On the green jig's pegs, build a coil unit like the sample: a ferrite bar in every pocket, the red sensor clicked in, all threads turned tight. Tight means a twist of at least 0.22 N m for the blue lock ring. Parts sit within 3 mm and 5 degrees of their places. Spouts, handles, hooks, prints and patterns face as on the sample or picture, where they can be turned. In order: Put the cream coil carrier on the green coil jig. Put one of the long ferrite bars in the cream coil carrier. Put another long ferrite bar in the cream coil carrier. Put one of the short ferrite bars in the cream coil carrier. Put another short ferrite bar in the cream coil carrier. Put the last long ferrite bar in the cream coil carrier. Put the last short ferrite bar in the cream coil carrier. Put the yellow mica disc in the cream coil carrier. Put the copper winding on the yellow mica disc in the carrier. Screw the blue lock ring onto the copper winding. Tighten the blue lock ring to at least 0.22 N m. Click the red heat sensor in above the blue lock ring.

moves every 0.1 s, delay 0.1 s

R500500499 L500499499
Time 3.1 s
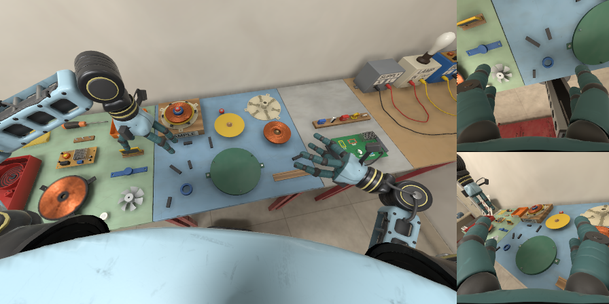C561 R557604307422512562561538570112t519434631i519566631m481566631r481434631e567613206 L443606313500600500600500492112t519566631i519434631m481434631r481566631e381564270 E505561

B501498504
B505493514
L501500499 B510486529
B515480543
B519475555
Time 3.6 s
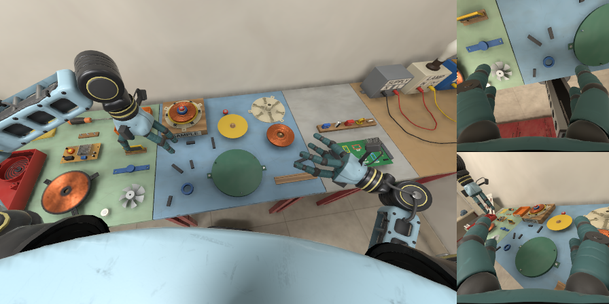C561 R557603307422512562561538570112t519434631i519566631m481566631r481434631e567613205 L443606314500600500600500492112t519566631i519434631m481434631r481566631e382564272 E505561

B523470565
R501500500 B526467572
B527466575
B527466575
B526467573
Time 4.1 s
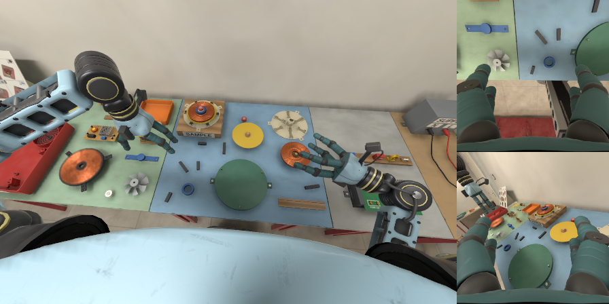C561 R557604307422512561561538570112t519434631i519566631m481566631r481434631e567613206 L443606313500600500600500492112t519566631i519434631m481434631r481566631e381564270 E505561

B524470568
B521474559
B517478548
B512483535
B507490521
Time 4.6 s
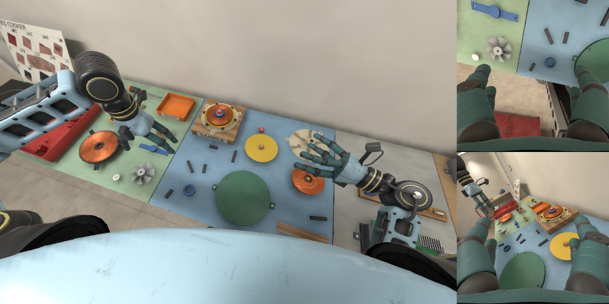C561 R557604307422512561561538570112t519434631i519566631m481566631r481434631e565613204 L443606313500600500600500492112t519566631i519434631m481434631r481566631e380564271 E505561

hold
hold
hold
hold
hold
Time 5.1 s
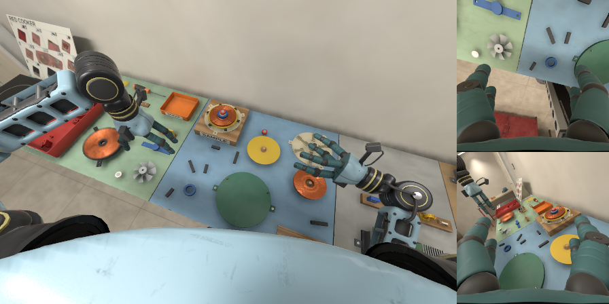C561 R557604307422512562561538570112t519434631i519566631m481566631r481434631e567613206 L443606313500600500600500492112t519566631i519434631m481434631r481566631e382564271 E505561

hold
hold
hold
hold
hold
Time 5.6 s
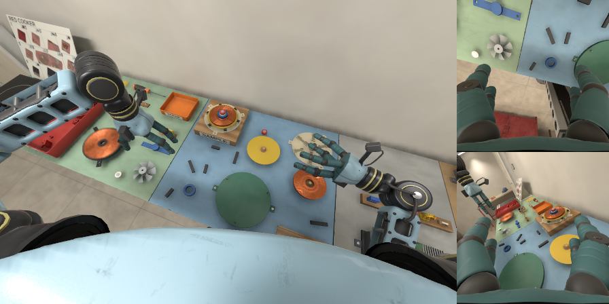C561 R557604307422512562561538570112t519434631i519566631m481566631r481434631e567613206 L443606313500600500600500492112t519566631i519434631m481434631r481566631e381564270 E505561

hold
E496498
E482492
E467485
E463483
hold
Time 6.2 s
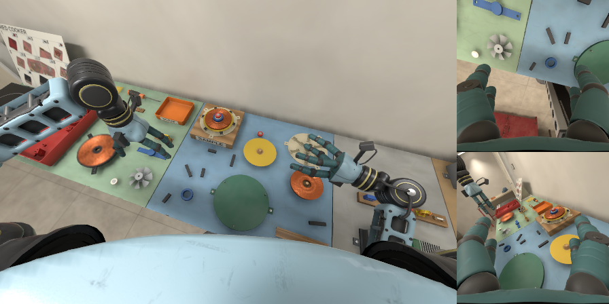C560 R553604309419512557557538573112t519434631i519566631m481566631r481434631e568614209 L438606310500600500600500498112t519566631i519434631m481434631r481566631e379565263 E502559

hold
hold
hold
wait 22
R500497500499500503500
R499492503497501507500e501501502
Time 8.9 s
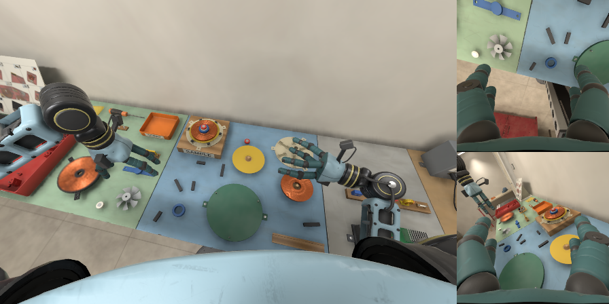C557 R546605313414512549550538578112t519434631i519566631m481566631r481434631e570615215 L431607303500600500600500507112t519566631i519434631m481434631r481566631e377566251 E496557

R498485506494502514500e503501504
R498478510490502521500e505501505
R499470513485502529500e506501508
R502464516481501537500e507502510
R505458519476500545500e508502511
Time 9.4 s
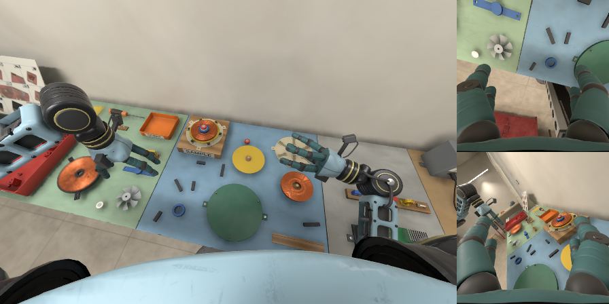C557 R545597317414496551538560570112t519434631i519566631m481566631r481434631e572615218 L431607303500600500600500507112t519566631i519434631m481434631r481566631e377566251 E496557

R510455522471497552500e508503513
R515453525465492559500e509502515
R522454529461487566500e510502517
R529458533456481572500e511501518
R535466537453475578500e512501519
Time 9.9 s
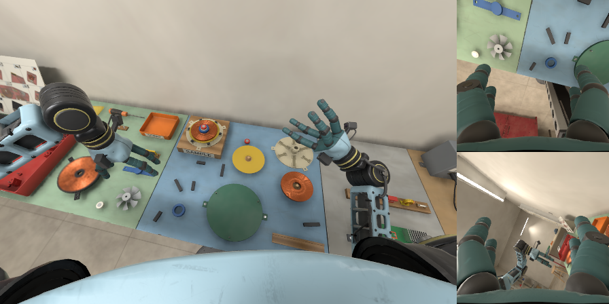C557 R549579326426461555480590538112t519434631i519566631m481566631r481434631e576616223 L431607303500600500600500507112t519566631i519434631m481434631r481566631e377565251 E496557

R540476542451469583500e512500520
R542490548449464587500e513500520
R541505553448460591500e513499521
R536520556448458594500
R529536557448457597500
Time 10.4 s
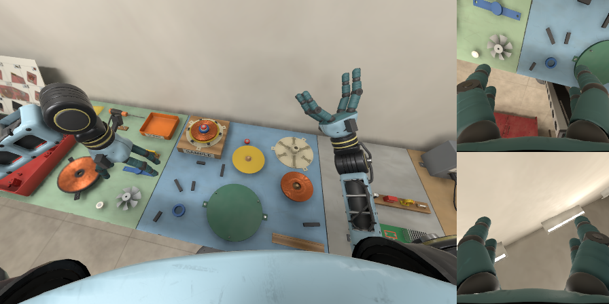C557 R567570347468438572410496456112t519434631i519566631m481566631r481434631e583616233 L431607303500600500600500507112t519566631i519434631m481434631r481566631e377565251 E496557

R519550557448459599500
R505565560444463599500
R488579562438470596500
R473587557432477586500e516488547
R465584542430485567500e517483550
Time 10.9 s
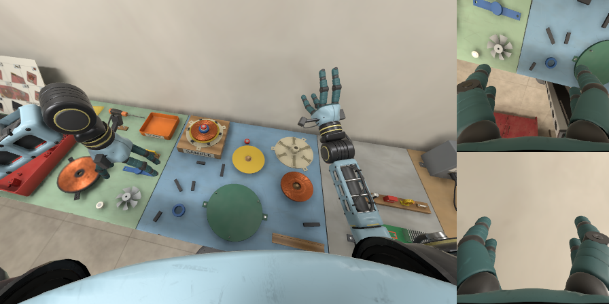C557 R571595374485480597524404484112t519434631i519566631m481566631r481434631e589613247 L431607303500600500600500507112t519566631i519434631m481434631r481566631e377565251 E496557

R468573523432491545500e520478549
R478561505437496527500e519475546
R489548491442499515500e519473541
R500538481447502508500e518472537
R508528475452504504500e516472532
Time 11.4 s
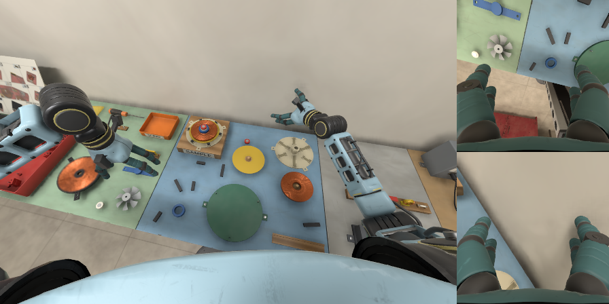C557 R560623381469547583568449554112t519434631i519566631m481566631r481434631e595606261 L431607303500600500600500507112t519566631i519434631m481434631r481566631e377565251 E496557

R514520472457506502500e513474527
R517512471463507500500e511476523
R518506472469507498500e508480518
R517502475474506498500e506483515
R514500479480505498500e504487512
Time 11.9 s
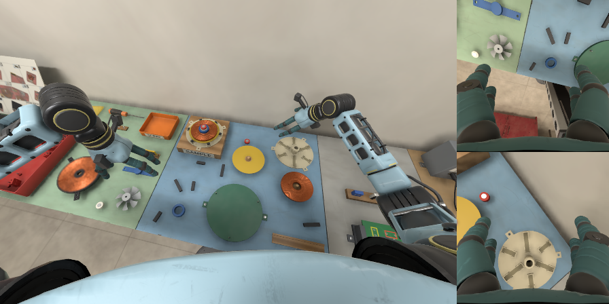C557 R566633368473587542575491566112t519434631i519566631m481566631r481434631e601594272 L431607303500600500600500507112t519566631i519434631m481434631r481566631e377565251 E496557

R511499485486504498500e503490509
hold
hold
R501499498
hold
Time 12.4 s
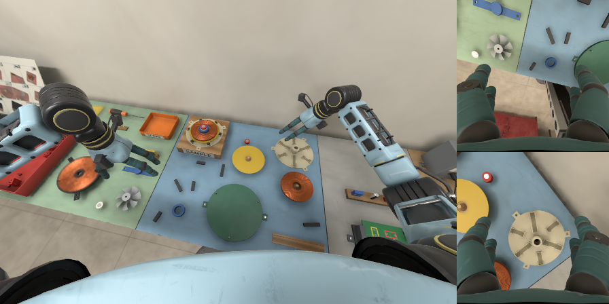C557 R569633364476593529578500563112t519434631i519566631m481566631r481434631e602592274 L431607303500600500600500507112t519566631i519434631m481434631r481566631e377565251 E496557

hold
hold
hold
R500499498
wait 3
R500502499t500506500i500494500m500494500r500506500 Lt500494500i500506500m500506500r500494500
R500505499t500512500i500488500m500488500r500512500 Lt500488500i500512500m500512500r500488500
R500512498t500512500i500488500m500488500r500512500 Lt500488500i500512500m500512500r500488500
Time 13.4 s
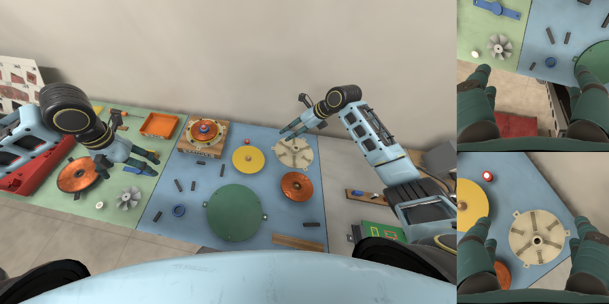C557 R570633363476593529578500563109t519438631i519563631m481563631r481437631e602592274 L431607303500600500600500507109t519562631i519437631m481437631r481563631e377565251 E496557

R500517498t500511500i500489500m500489500r500511500 Lt500489500i500511500m500511500r500489500
R500522499t500511500i500489500m500489500r500511500 Lt500489500i500511500m500511500r500489500
R500525499500500500500t500511495i500489497m500489497r500511497 Lt500489495i500511497m500511497r500489497
R500526499t500511488i500489491m500489491r500511491 Lt500489488i500511491m500511491r500489491
R500526498t500516482i500486485m500486485r500514485 Lt500484483i500514485m500514485r500486485
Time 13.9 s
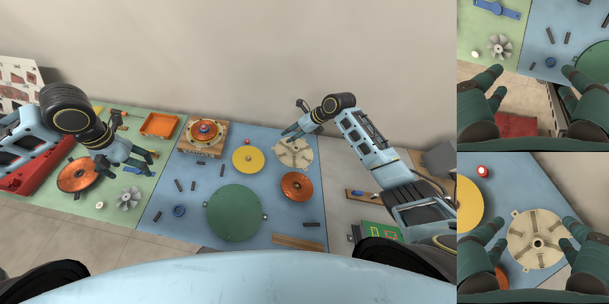C557 R570641363476593529578500563071t519457629i519545630m481545630r481455630e601594273 L431607303500600500600500507071t519543629i519455630m481455630r481545630e377565251 E496557

R500526499t500514485i500485483m500485483r500515483 Lt500486485i500515483m500515483r500485483
R500526498t500505495i500491491m500491491r500509491 Lt500490490i500512487m500512487r500488487
R500526498t500506498i500488495m500488495r500512495 Lt500492494i500509491m500509491r500491491
R500524498t500502498i500497496m500497496r500503496 Lt500491497i500509495m500509495r500491495
R500518499t500508496i500489495m500489495r500511495 Lt500490498i500509497m500509497r500491497
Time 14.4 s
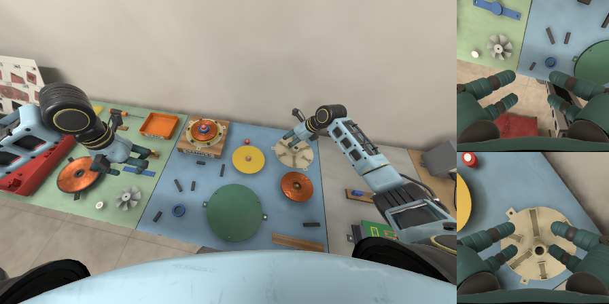C557 R569651363476593529577500563040t519472614i519528615m481528615r481472615e599597272 L431607303500600500600500507036t519525611i519473612m481473612r481527612e377565251 E496557

R500512499t500515490i500477485m500477485r500523485 Lt500494500i500509499m500509499r500491499
R500506499500500500500t500502498i500497497m500497497r500504497 Lt500497500
Rt500492502i500510502m500510502r500490502 Lt500498499i500503498m500503498r500497498
Lt500494497i500508495m500508495r500492495
Lt500499500i500501500m500501500r500499500
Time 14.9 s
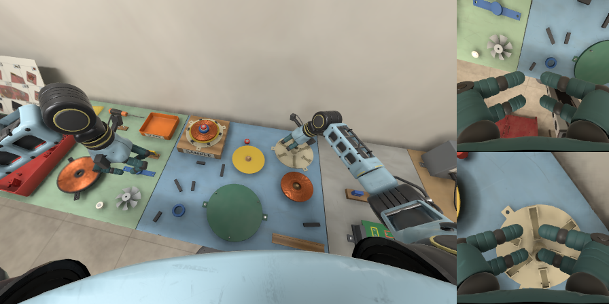C557 R570657363476593529577500563028t519476610i519521609m481521609r481480609e597598272 L431607303500600500600500507015t519515609i519484608m481484608r481516608e377565251 E496557

Lt500501501
hold
hold
hold
L500499498
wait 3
R510499497
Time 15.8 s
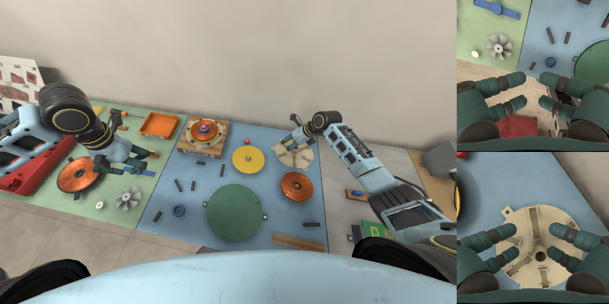C557 R570656363476593529577500563037t519474611i519527611m481527611r481473611e597598272 L431607302500600500600500507014t519515609i519485609m481485609r481515609e377565251 E496557

R518499494
R518499494
hold
hold
R501499499
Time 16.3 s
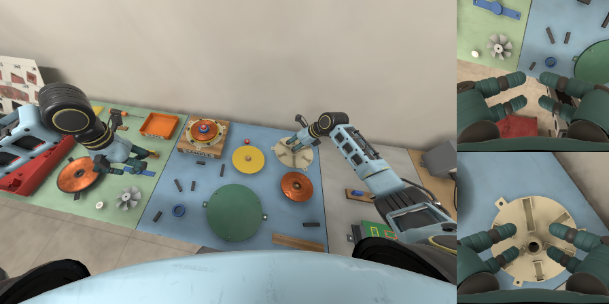C557 R574656362476593529577500563037t519474611i519527611m481527611r481473611e599597270 L431607302500600500600500507014t519515609i519485609m481485609r481515609e376565251 E496557

hold
hold
R500502499
R500506499
R500513499
R500518499
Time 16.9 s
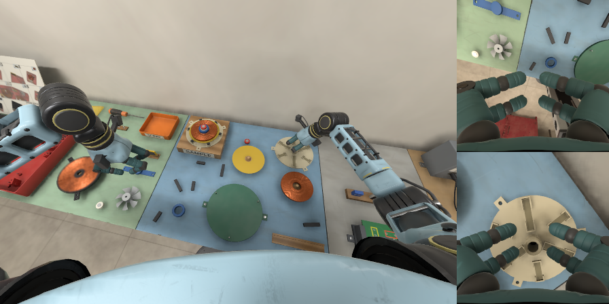C557 R575657362476593529577500563037t519474611i519527611m481527611r481473611e599597270 L431607302500600500600500507014t519515609i519485609m481485609r481515609e377565251 E496557

R500519499
R500516499
R500510499
R500505499
hold
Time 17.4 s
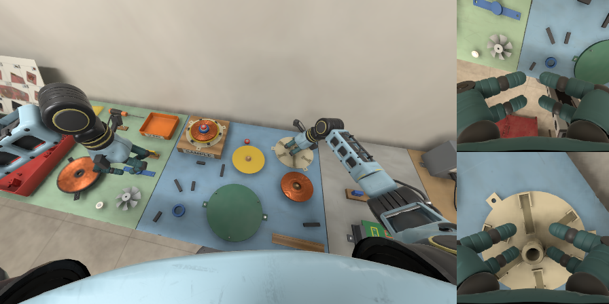C557 R575664362476593529577500563037t519474611i519527611m481527611r481473611e597599271 L431607302500600500600500507014t519515609i519485609m481485609r481515609e377565251 E496557

hold
hold
R500500499t500503498i500497498m500497498r500503498
R500501499
Rt500504498i500497498m500497498r500503498
Rt500505500i500496499m500496499r500504499
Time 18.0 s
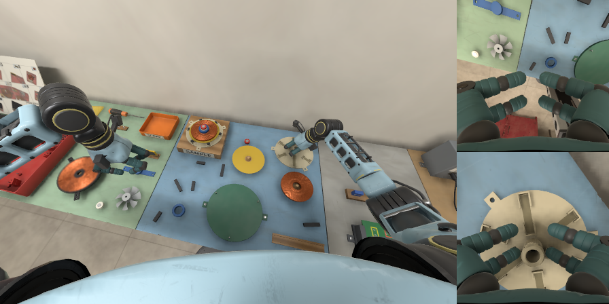C557 R575665362476593529577500563032t519476609i519525610m481525609r481475609e597599271 L431607302500600500600500507014t519515609i519485609m481485609r481515609e377565251 E496557

Rt500505500i500495500m500495500r500505500
Rt500505500i500495500m500495500r500505500
Rt500505500i500495500m500499500r500501500
Rt500505500i500495500m500501500r500499500
Rt500505500i500495500
